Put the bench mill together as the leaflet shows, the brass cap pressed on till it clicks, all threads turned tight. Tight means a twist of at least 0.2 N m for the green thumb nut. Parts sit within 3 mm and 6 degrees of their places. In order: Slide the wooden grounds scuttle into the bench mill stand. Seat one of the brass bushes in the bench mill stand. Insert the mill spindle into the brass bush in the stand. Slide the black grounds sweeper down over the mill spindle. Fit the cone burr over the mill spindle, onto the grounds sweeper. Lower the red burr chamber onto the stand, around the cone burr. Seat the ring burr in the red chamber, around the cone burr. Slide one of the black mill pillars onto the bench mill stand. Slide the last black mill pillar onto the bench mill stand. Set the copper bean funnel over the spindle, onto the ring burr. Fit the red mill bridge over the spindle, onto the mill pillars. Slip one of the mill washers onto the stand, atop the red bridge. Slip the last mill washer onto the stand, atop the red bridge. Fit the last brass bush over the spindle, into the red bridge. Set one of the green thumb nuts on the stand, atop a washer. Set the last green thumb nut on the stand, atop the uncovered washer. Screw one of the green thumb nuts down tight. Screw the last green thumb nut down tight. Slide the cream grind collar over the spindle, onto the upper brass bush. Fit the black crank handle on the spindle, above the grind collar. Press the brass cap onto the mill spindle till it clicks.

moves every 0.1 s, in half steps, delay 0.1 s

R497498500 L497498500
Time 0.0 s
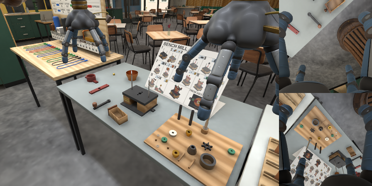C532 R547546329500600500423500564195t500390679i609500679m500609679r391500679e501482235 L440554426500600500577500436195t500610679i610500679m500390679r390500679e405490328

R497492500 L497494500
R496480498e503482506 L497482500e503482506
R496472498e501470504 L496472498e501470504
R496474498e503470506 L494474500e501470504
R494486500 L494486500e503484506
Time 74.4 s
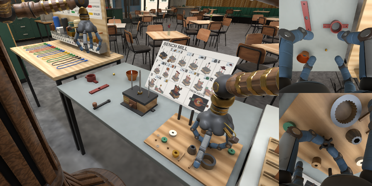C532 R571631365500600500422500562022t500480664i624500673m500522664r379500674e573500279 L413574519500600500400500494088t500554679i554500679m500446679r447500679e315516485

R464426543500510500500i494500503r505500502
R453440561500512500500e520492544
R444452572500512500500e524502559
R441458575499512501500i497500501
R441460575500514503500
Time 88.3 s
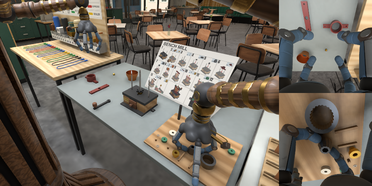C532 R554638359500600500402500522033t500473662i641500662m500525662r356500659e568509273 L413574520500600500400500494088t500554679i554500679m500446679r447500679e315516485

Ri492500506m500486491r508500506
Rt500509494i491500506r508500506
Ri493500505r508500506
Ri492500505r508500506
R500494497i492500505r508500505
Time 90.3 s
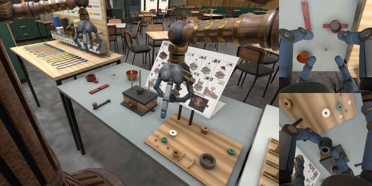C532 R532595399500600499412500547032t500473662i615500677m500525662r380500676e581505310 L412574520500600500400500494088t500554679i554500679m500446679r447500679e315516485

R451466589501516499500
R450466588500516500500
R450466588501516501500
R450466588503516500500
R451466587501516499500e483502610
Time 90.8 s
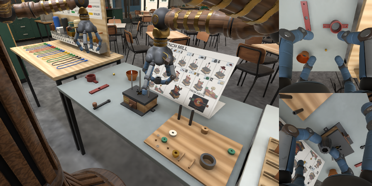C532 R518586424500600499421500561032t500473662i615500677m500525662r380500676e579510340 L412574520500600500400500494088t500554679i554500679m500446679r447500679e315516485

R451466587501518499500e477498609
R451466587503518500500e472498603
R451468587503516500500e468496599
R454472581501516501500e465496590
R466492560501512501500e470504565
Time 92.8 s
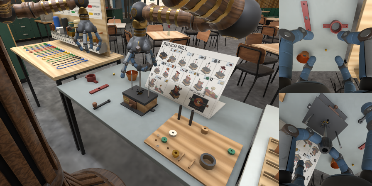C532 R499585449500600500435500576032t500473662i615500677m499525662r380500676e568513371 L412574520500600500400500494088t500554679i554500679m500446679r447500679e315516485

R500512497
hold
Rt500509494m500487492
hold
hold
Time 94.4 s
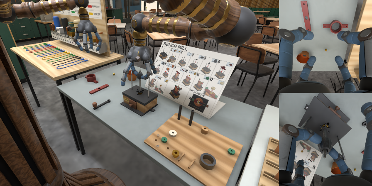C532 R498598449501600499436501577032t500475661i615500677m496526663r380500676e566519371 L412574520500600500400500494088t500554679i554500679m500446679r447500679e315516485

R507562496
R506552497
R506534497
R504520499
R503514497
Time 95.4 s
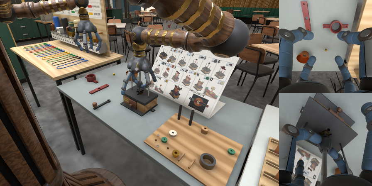C532 R499609449501600500438501579032t500474662i615500677m497525662r380500676e564525369 L412574520500600500400500494088t500554679i554500679m500446679r447500679e315516485

R503492497
hold
hold
R504492499500484500500
R504494499500478500500
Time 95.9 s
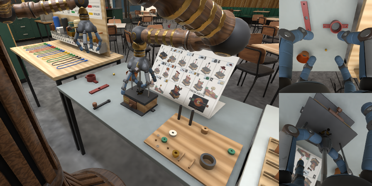C532 R499609449501600500437501578032t500474662i615500677m495525662r380500676e564525369 L412574520500600500400500494088t500554679i554500679m500446679r447500679e315516485

R504498499
R504502499499480501500
hold
hold
R504494499
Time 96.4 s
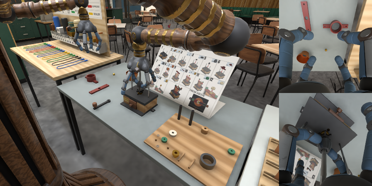C532 R499609449501600500437501578032t500474662i615500677m494525662r380500676e564525369 L412574520500600500400500495088t500554679i554500679m500446679r447500679e315516485

R504490499t500509494m506486492
R504490499
hold
R504490499500480500500
hold
R504490499500478500500
R504490499500468500500
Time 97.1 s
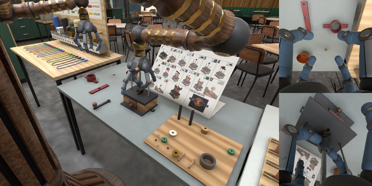C532 R499609449500600500437500577032t500474662i615500677m494525662r380500676e564525369 L412574520500600500400500494088t500554679i554500679m500446679r447500679e315516485

R506492497500458500500t500510493m507486492
R507494499500456500500m511486492
R507496499500456500500m516486493
R507500499500456500500
R510504499t500508496m516485492
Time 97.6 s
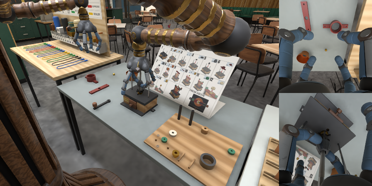C532 R498608449500600501433499575031t500475661i615500677m484525661r380500676e564526368 L412574520500600500400500495088t500554679i554500679m500446679r447500679e315516485

R510504499
hold
hold
R510498499
R510492499
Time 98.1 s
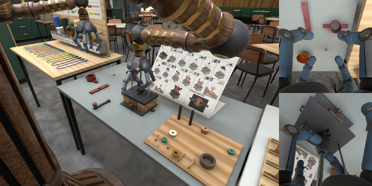C532 R498608449500600501433499574030t500475661i615500677m482524659r380500676e564527367 L412574520500600500400500495088t500554679i554500679m500446679r447500679e315516485

hold
hold
hold
R510494499497472500500e510460523
R510494499497486500500
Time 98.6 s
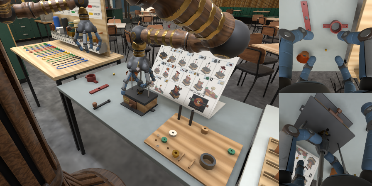C532 R498608449500600501433499575030t500475662i615500677m483524660r380500676e564526368 L412574520500600500400500494088t500554679i554500679m500446679r447500679e315516485

R508494500497492500500
R504494499499494499500t500509494m501485491
R503496497500496500500m495485490
R501498499499498501500m493485490
R501502499499498501500
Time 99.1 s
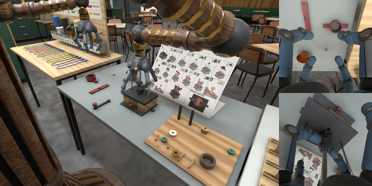C532 R499608449500600500442500581031t500474663i615500677m495525662r380500676e564526368 L412574520500600500400500494088t500554679i554500679m500446679r447500679e315516485

R500506497
hold
R501502499500498500500
hold
hold
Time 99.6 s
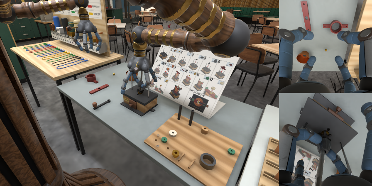C532 R499609449500600500441500581031t500474662i615500677m490524662r380500676e564526368 L412574520500600500400500495088t500554679i554500679m500446679r447500679e315516485

R502496496
R502492496
R501492499
hold
hold
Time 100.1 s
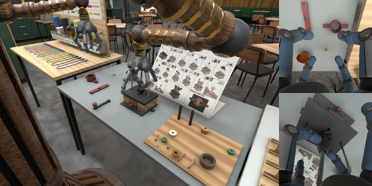C532 R499608449500600500441500581031t500474662i615500677m490524662r380500676e564526368 L412574520500600500400500495088t500554679i554500679m500446679r447500679e315516485

R501496499500488500500
R501496499500478500500
R503498500500480500500
R507502502499484501500
R507506502
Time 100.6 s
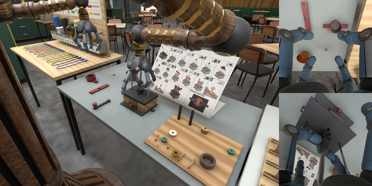C532 R499608448500600501435500576030t500474662i615500677m486524661r380500676e565525368 L412574519500600500400500495088t500554679i554500679m500446679r447500679e315516485

R507508502
R507508502499484501500
hold
Rm514486492
hold
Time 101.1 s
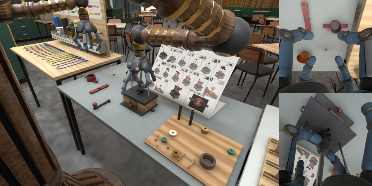C532 R499608449501600501436500577030t500474662i615500677m487524661r380500676e565525368 L412574519500600500400500495088t500554679i554500679m500446679r447500679e315516485

hold
R506502500
R506496500t500510494m505485491
R506496500
R506496500
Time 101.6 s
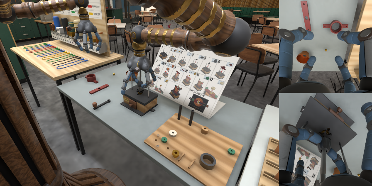C532 R499608449501600501437500577031t500474663i615500677m493524662r380500676e565525368 L412574520500600500400500495088t500554679i554500679m500446679r447500679e315516485

hold
hold
R503498500499468501500e505476514
R503500500499458501500m504485490
R503506500499460501500m509485491
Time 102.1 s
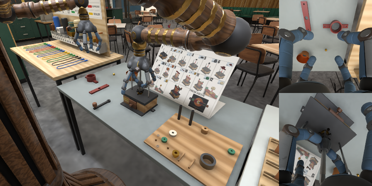C532 R499608449500600501434500576030t500474662i615500677m487524661r380500676e565524369 L412574520500600500400500495088t500554679i554500679m500446679r447500679e315516485

R506510500m514486492
hold
hold
R506504500
R506498500
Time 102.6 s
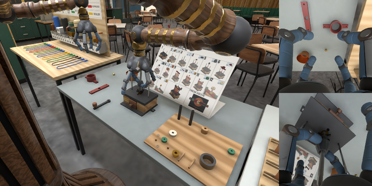C532 R498608448500600501434499575030t500474662i615500677m484524661r380500676e565525368 L412574520500600500400500495088t500554679i554500679m500446679r447500679e315516485

hold
hold
hold
R507500502
R510504502
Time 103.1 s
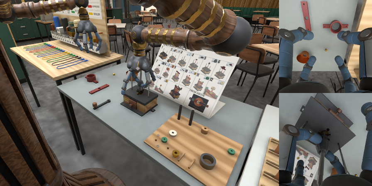C532 R498608448500600501434499575030t500474662i615500677m484524661r380500676e565525368 L412574520500600500400500494088t500554679i554500679m500446679r447500679e315516485

R510508502
R510510502
hold
R510510502
hold
hold
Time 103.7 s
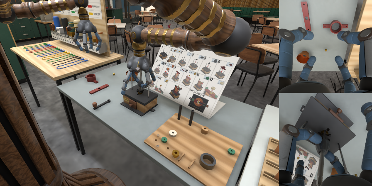C532 R499608448500600501434499575030t500474662i615500677m484524661r380500676e565525368 L412574519500600500400500495088t500554679i554500679m500446679r447500679e315516485

R510504502497464500500
R510498502
hold
hold
hold
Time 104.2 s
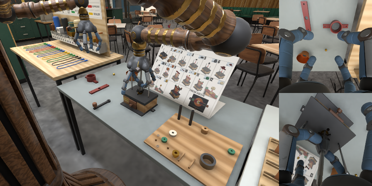C532 R499608448500600501434499575030t500474662i615500677m484524661r380500676e565525368 L412574520500600500400500495088t500554679i554500679m500446679r447500679e315516485

R507500502
R505504503
R505508503
R505510503
hold
hold
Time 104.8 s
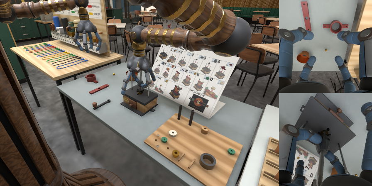C532 R498608449500600501434499575030t500474662i615500677m484524661r380500676e565525368 L412574519500600500400500495088t500554679i554500679m500446679r447500679e315516485

R505504503
R505498503
hold
hold
hold
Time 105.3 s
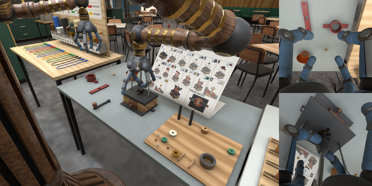C532 R498608449500600501434499575030t500474662i615500677m485524661r380500676e565525368 L412574520500600500400500495088t500554679i554500679m500446679r447500679e315516485

R505502503
R507504505
R507508505
R507510505
hold
hold
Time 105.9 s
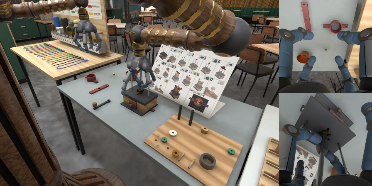C532 R498608449500600501434499575030t500474662i615500677m484523661r380500676e565525368 L412574519500600500400500495088t500554679i554500679m500446679r447500679e315516485

R507504505
R507498505
hold
hold
hold
R507502502
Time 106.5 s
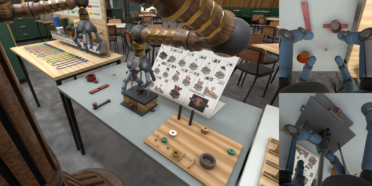C532 R498608449500600502434499575030t500474662i615500677m484524661r380500676e565525368 L412574520500600500400500494088t500554679i554500679m500446679r447500679e315516485

R508504500
R508508500
R508510500
hold
hold
R508504500
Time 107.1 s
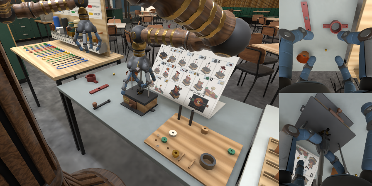C532 R498608449500600501434499575030t500474662i615500677m484524661r380500676e565525368 L412574519500600500400500494088t500554679i554500679m500446679r447500679e315516485

R508498500
hold
hold
hold
R508498500497450500500e509460522
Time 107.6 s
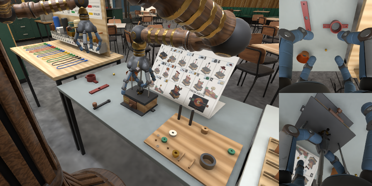C532 R498608448500600501434499575030t500474662i615500677m484524661r380500676e565525368 L412574520500600500400500494088t500554679i554500679m500446679r447500679e315516485

R508500500497436500500
R511500503499430499500
R522508504495434497500
R522508507489438502500m526475491
R526510511481446506500m529465484
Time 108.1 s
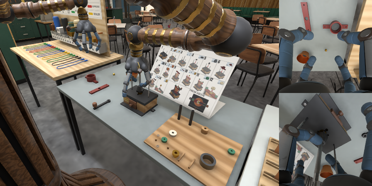C532 R496607447503600508419498558046t500479658i615500677m470545669r380500676e565526364 L412573519500600500400500495088t500554679i554500679m500446679r447500679e316516485

R526514514
R526518517483448502500
hold
R529518517483448502500
hold
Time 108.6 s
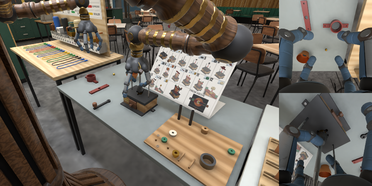C532 R496607447502600508419497558047t500479658i615500677m469546670r380500676e565529363 L413574520500600500400500495088t500554679i554500679m500446679r447500679e315516485

R527518518
R527518518483450502500t500503499m531463481
R526518517483458502500t500502500m531465483
R526516517483468502500t500501501m531467485
R526516517483480502500m531468485
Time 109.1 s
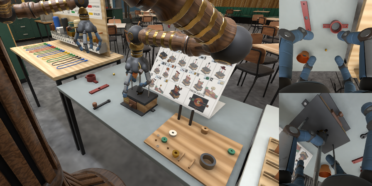C532 R496607447502600507419497558048t500478659i615500677m469546670r380500676e564530363 L412574520500600500400500495088t500554679i554500679m500446679r447500679e315516485

R526514514483486505500m530469486e514418563
R525512513483490505500t500502500m528474489
R525510510483496507500t500501500i501500500m526479493r499500499
R521508505482500510500t500494501i505500498m523492495r497500498
R517506501484500509500t500500501i509500496m518486496r495500497
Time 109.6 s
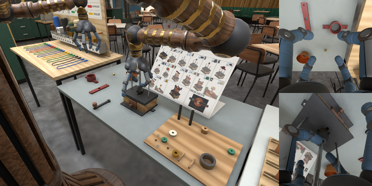C532 R497607449504600506429499571039t500475661i616500677m485534665r380500676e564525368 L411574519500600500400500494088t500554679i554500679m500446679r447500679e315516485

R513506496488498508500i512500494m512489497r492500495
R509502495494498508500i513500493m506492499r490500494
R506498495497500505500t500500501i512500493r490500493
R504498496498508504500t500492501i510500494m502508501r491500494
R503498497498514504500i507500495r492500495
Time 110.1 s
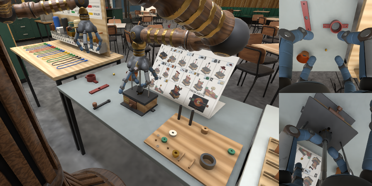C532 R500608449502600500442501581028t500475662i633500668m500523662r368500668e564526368 L413574520500600500400500495088t500554679i554500679m500446679r447500679e315516485

R500498497500516503500t500499500i511500491m500503501r488500491e499506496
R497498497500510503500t500497500i505500495m500505500r491500492
Ri510500491
Rm500504500
Ri508500493r495500496
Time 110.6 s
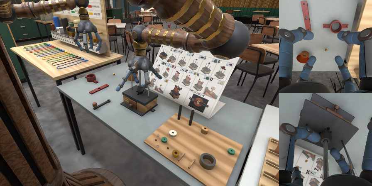C532 R500608449500600500450500587045t500467663i640500663m500532662r358500661e564527368 L412574520500600500400500494088t500554679i554500679m500446679r447500679e315516485

R500496497i505500496r495500496 L499500499
R500474497i504500496 L491514508500502500500
R500448497i501500499r497500497 L482530519500504500500
R500424497e514464512 L474550528
R499404496e516454515 L471568531500504500500
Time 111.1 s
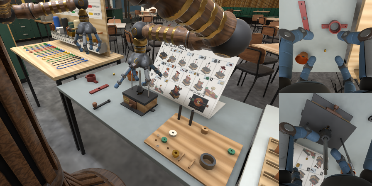C532 R499600449500600500450500587047t500467663i646500657m500533663r355500658e566522368 L410579523500600500400500496088t500554679i554500679m500446679r447500679e313518482

R503396492e516452509 L473580530
R515400484500502500500e520452498 L478586523501502499500
R538422461500506500500 L484590515503502500500
R557450441499510501500 L490590509
R572474427499512501500 L493588507e512532489
